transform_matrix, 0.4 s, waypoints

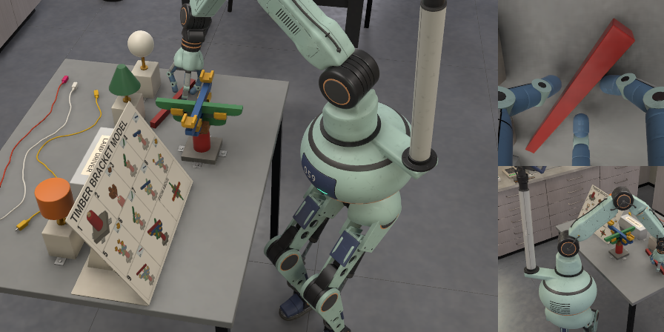R 179 -503 22, 25 3 -97, -48 87 -10, 45, tips 0 -31 147, 26 15 146, -27 16 147. Base. Camera 955 967 1225, -42 -60 -68, -82 58 -1
matrix: -0.839 -0.483 0.251 0.179 -0.493 0.870 0.028 -0.503 -0.232 -0.101 -0.968 0.022; gripper: 0.045; thumb: 0.000 -0.031 0.147; index: 0.026 0.015 0.146; middle: -0.027 0.016 0.147
base: 0.000 0.000 0.000

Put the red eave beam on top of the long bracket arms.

matrix: -0.838 -0.483 0.252 0.180 -0.493 0.870 0.029 -0.503 -0.234 -0.100 -0.967 0.022; gripper: 0.042; thumb: 0.000 -0.025 0.147; index: 0.022 0.013 0.146; middle: -0.021 0.013 0.147
